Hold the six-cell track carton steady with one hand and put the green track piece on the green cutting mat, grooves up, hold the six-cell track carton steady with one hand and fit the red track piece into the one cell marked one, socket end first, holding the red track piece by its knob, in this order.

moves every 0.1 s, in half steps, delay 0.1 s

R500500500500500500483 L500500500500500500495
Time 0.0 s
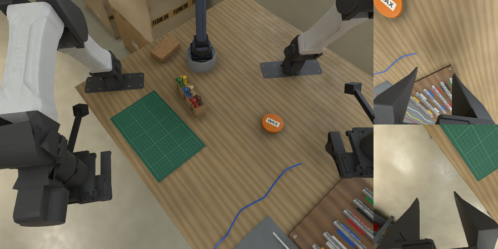C562 R440635294500600503600500508075 L587637307500600502600500509075

R506500508498494496500 L486502507505498502500
R514498520495482489467 L464502517511496504495
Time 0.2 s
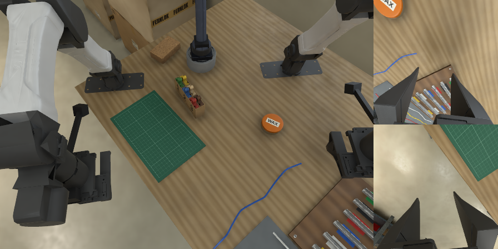C562 R440635295501600503600499509058 L586637308499600503600500509070

R525496539490468483500 L438504532519492507500
R536494556486458476483 L410504543526488508495
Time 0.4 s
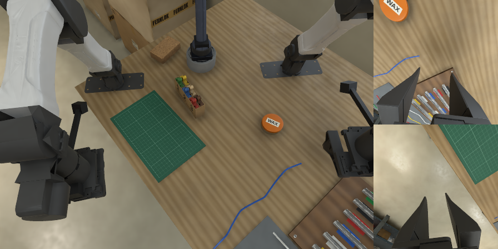C562 R442635298506600501598494519040 L581637310498600508599501512065

R543492568484450470500 L393504551527486509500
R544494570483448468500 L389500551519484511500
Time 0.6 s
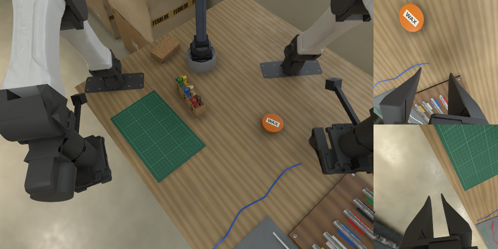C562 R446634305516599497593486535023 L571637315494598517599503516060

R544494570481446469500 L389498551516482515500
R542496571481446469500 L387492551518480516500
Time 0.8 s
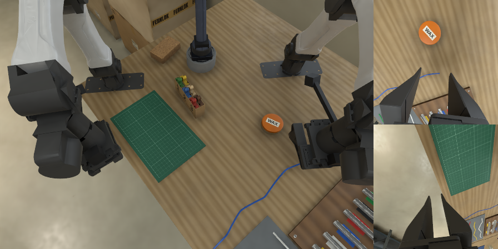C562 R450634311527596495583479552023 L560637320488597521597507522060

R541494571484446470500 L389494551522482514500
R542494571484446470500 L389498551525482515500
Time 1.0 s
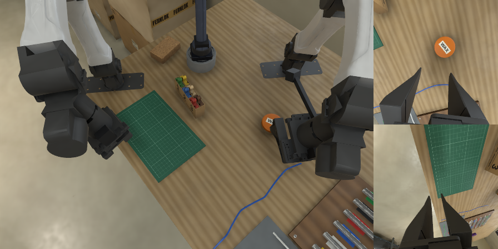C562 R454633318538593496569475568023 L549637325482595527595510529060

R542494571484448470500 L390498552529482515500
R541496573485448469500 L392498551533482513500
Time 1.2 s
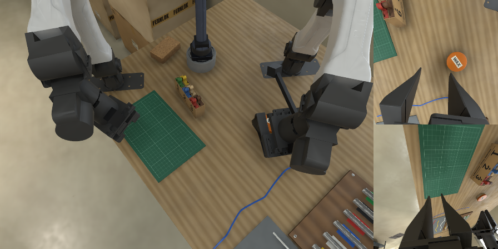C562 R458633325547588499553472580023 L539636330475591534593512536060

R542496575485448469500 L391502550536484511500
R542496575485448467500 L390510548538488511500
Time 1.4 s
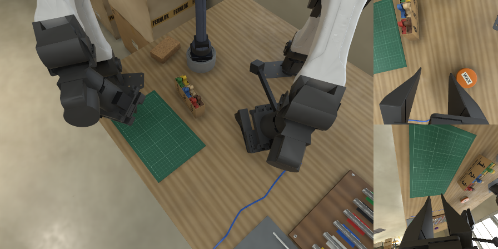C562 R462632333556583504535472589023 L528636334470585543590511542060

R542494575483446468500 L388518549539490508500
R541494576483446468500 L389524551540494505500
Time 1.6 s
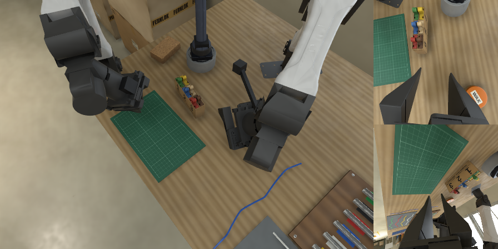C562 R466632340563577511515474595023 L517638339466577553588508546060

R541496573483448468500 L402520545536496505500
R543502572483448468500 L421514533527496505500
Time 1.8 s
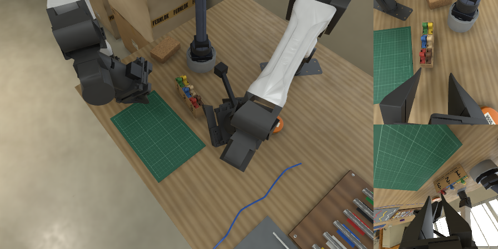C562 R471631347569570518495480598023 L508640344464569562588503548060

R542510571483448468500 L450506520515496504500
R543520572483446468500
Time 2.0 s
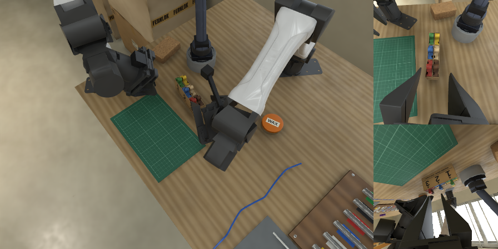C562 R475632354572564527476487596023 L502640347462565566587501549060

R535520563484454472500
R526510550487464477500 L495502498
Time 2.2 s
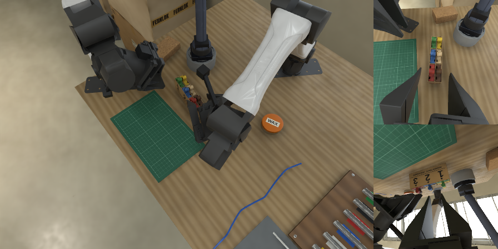C562 R478634361573559536459495591023 L502640347462565566587501549060

R516502530491478486500
hold
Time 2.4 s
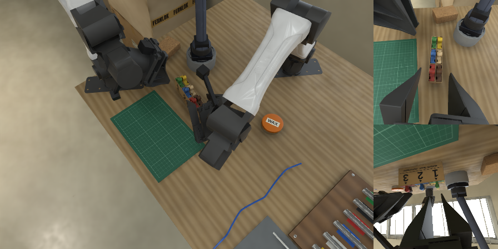C562 R480634364572556540451500587023 L501640347462565566587501549060

R503502505499496498500
hold
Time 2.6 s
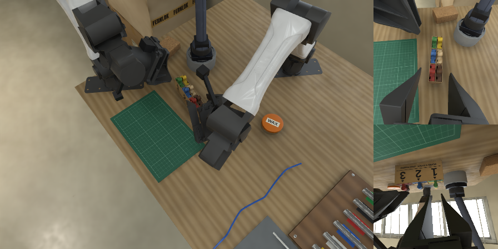C562 R480634364572556541450501587023 L501640347462565566587501549060

hold
R502504504502500499500 L500502496500496496500
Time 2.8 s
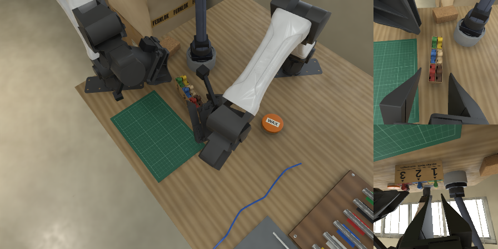C562 R480634364572556541450501587023 L501640347462565566587501549060

R503506505504502500500 L506500490497490488497
R508510507506504499500 L510502489493486481500
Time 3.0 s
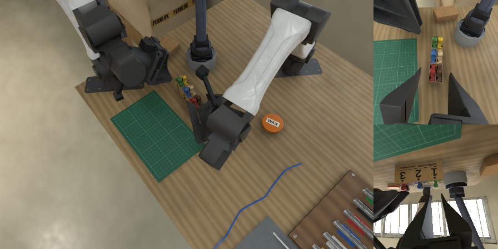C562 R481635365572556541451500587023 L502640346463566565586498551057

R511514510508504498500 L512506488490484478497
R514518511509506496500 L506530495491488482500
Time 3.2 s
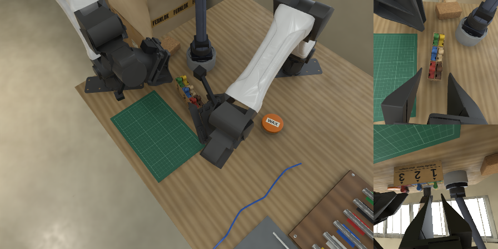C562 R482636365573554541452498588023 L503641345464571561582493556054

R516518510510506498500 L499562503497494488497
R516516510510506498500 L498572505
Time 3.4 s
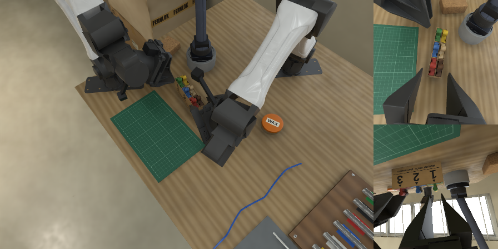C562 R483638366575552541454495589023 L503646345466573559581491558051

R512510507 L498558505499500498497
R505508506504502498500 L500536504
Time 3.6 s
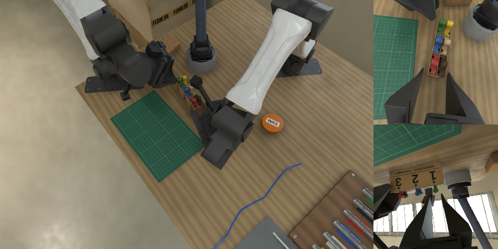C562 R485639367576551541456493589023 L503652346466573559580491559048

L500520504502502499497
hold
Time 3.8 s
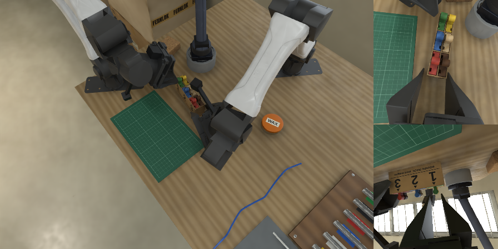C562 R485639367576550541456493590023 L503653346466573559581491558045

L499506503502500499497
R501500502
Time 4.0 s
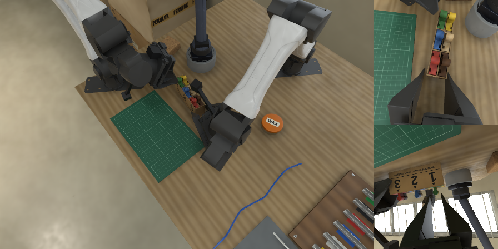C562 R485639367576550541456493590023 L503654346466573559581490558042

L499502503500500500497
hold
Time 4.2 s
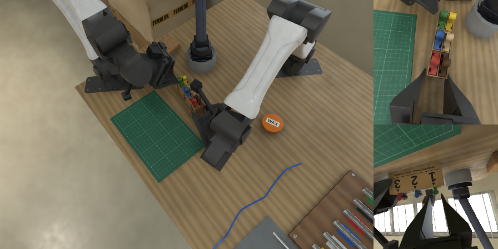C562 R485639367576550541456493590023 L503654346466573559580490559039

L497502504500502500497
hold
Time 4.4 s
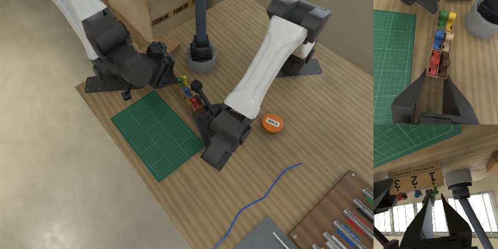C562 R485639367576550541456493590023 L503654346466573559581490558036

L498500501500500500497
hold
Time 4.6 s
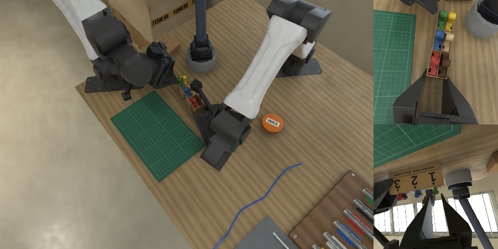C562 R485639367576550541456493590023 L503654346466573559581490558033

L498502501500500500497
hold
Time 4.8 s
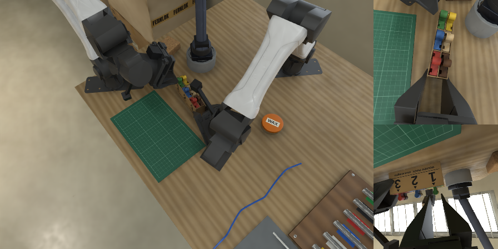C562 R485639367576550541456493590023 L503654346466573559581490558032

hold
L500500500497500499500
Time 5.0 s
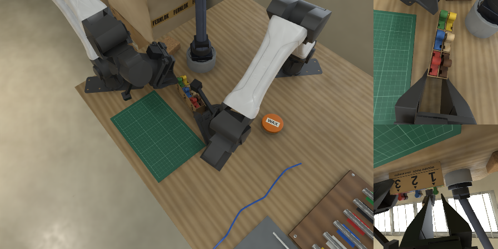C562 R485639367576550541456493590023 L503654346466573559581490558032

L500500500495500498500
L500502500
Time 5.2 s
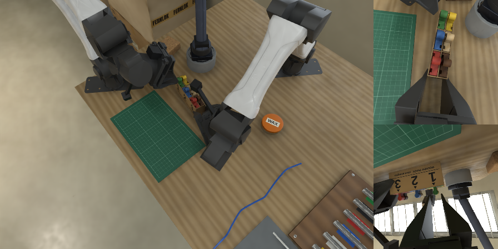C562 R485639367576550541456493590023 L503654346466574559581490558032

L502504499492502497500
hold
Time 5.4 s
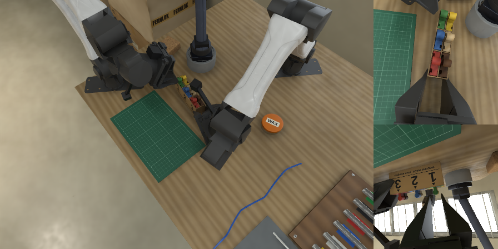C562 R485639367576550541456493590023 L503654346467574558581491559032

hold
R504504503
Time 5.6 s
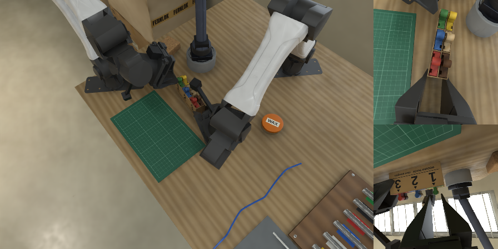C562 R485639367576550541456493590023 L503654346467575557581491558032

R506510504501498502500
R510516506500498504500
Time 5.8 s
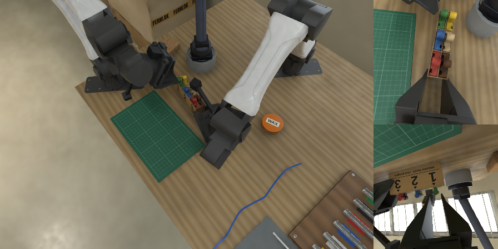C562 R485640367576550542456493589023 L503654346467575557581491558032

R512518507501498506500
R512518507501498506500
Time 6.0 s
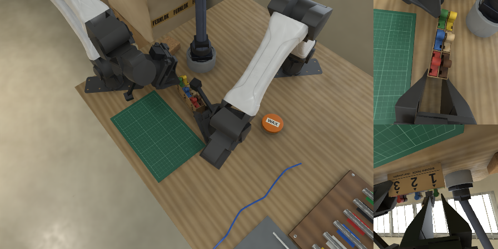C562 R487641368575552542455492589023 L503654346467575557581491558032

R510514506500498504500
hold
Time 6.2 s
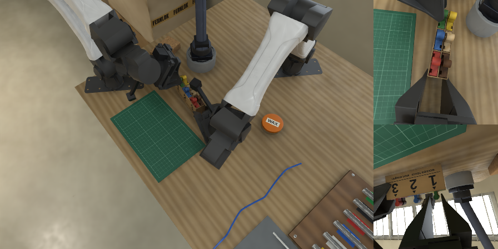C562 R488642369574553542455492589023 L503654346467575557581491558032

hold
hold
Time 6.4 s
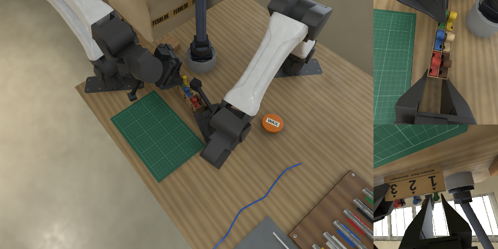C562 R488643369574553543455492589023 L503654346467575557581491558032

R500502500502496499500
R499498498504492498497
hold
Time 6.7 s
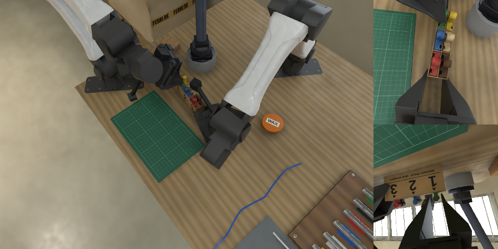C562 R488643369573552544453491588023 L503654346467575557581491558032

R503494496501498497497
hold
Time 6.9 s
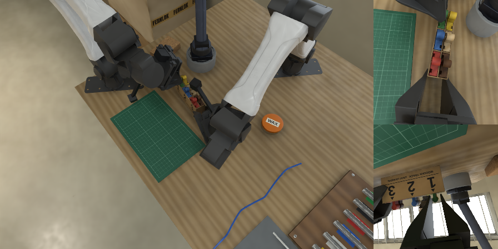C562 R488643369572552546451490587017 L503654346467575557581491558032

R501496497499500498497
hold
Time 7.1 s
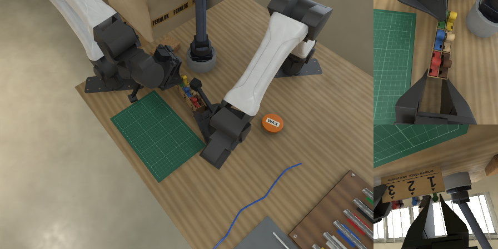C562 R488643369572551546451490587014 L503654346467575557581491558032

R502498499499500498497
hold
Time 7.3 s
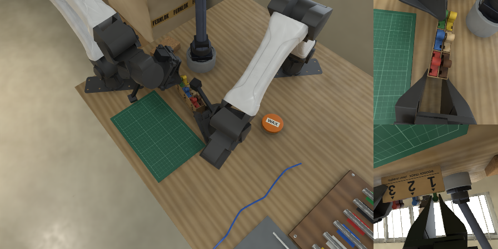C562 R488643369572551546451490587011 L503654346467575557581491558032

R501496497499500498497
R501498497
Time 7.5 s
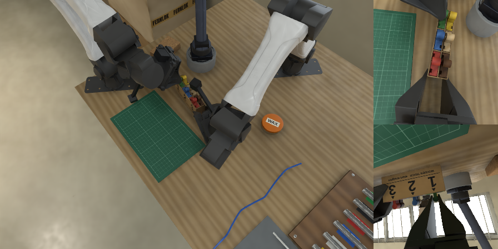C562 R488643369572551546451491587011 L503654346467575557581491558032

R502496499
R502484499
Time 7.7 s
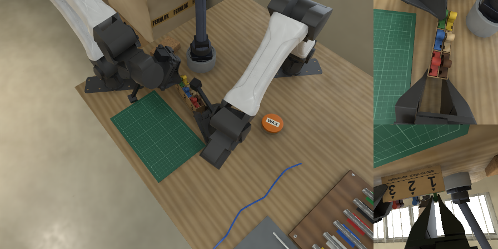C562 R488643369572551546451491587011 L503654346467575557581491558032

R502470499498500496500
R501456497
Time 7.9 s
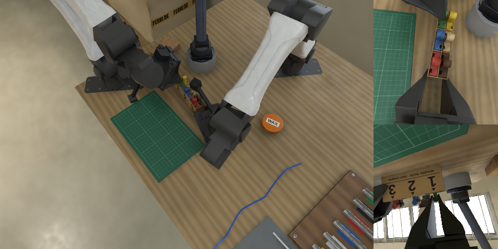C562 R488641369572551546451491587011 L503654346467575557581491558032

R502446499
R502442499
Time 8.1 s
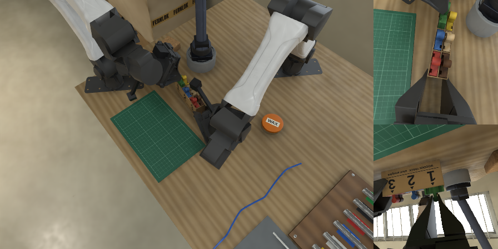C562 R488637369573551546451492587011 L503654346467575557581491558032

R503442501
R503442501500500500500
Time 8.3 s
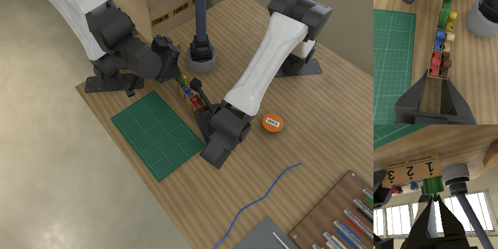C562 R488632369573551546451492587011 L503654346467575557581491558032

R502442499
R503450501
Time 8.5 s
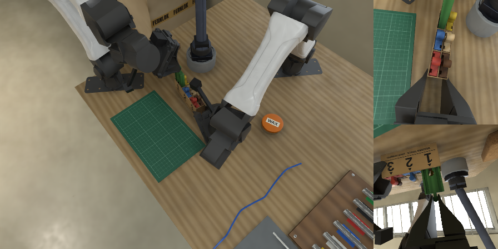C562 R488627369573551546451491587011 L503654346467575557581491558032

R501464502
R501480502
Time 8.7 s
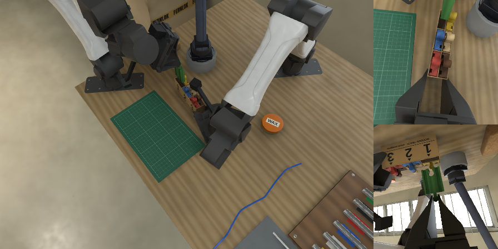C562 R488622369573551546451492587011 L503654346467575557581491558032

hold
R500496500
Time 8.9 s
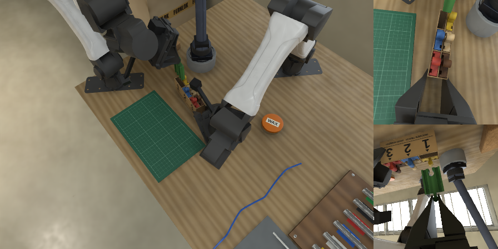C562 R488621369573551546451492587011 L503654346467575557581491558032

hold
hold
R499496498498498501500
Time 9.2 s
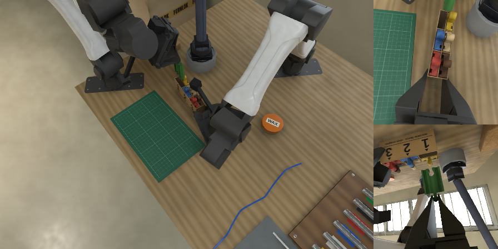C562 R488621369573551546451491587011 L503654346467575557581491558032

R497496493492494506500
R488500484479484512500
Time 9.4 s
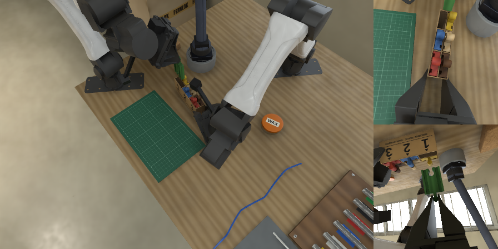C562 R487621369572552546451492587011 L503654346467575557581491558032

R478508473465474519500
R472516469457468525500
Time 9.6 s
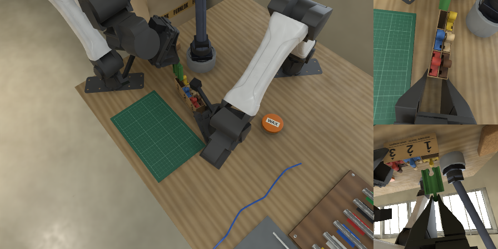C562 R486621367567559545446496584011 L503654346467575557581491558032

R470520465453466527500
R467522463451464528500
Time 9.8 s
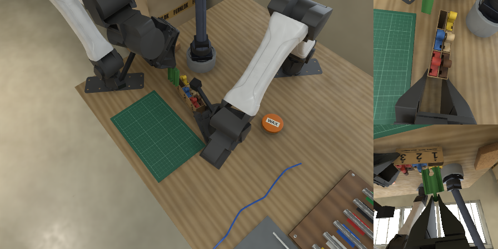C562 R483623363556572542437504578011 L503654346467575557581491558032

R466524461451462528500
R465524464453464527500
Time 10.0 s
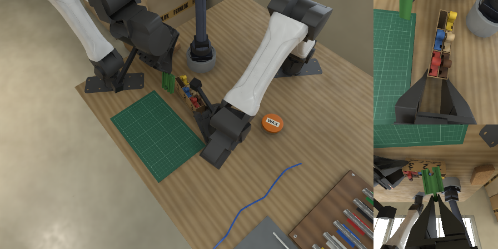C562 R480626360544583535428510568011 L503654346467575557581491558032

R464524462453464527500
R465524459451464528500
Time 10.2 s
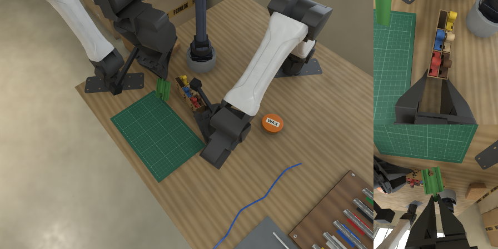C562 R477628356533591525419513557011 L503654346467575557581491558032

R467524458451464528500
R469522457450464526500
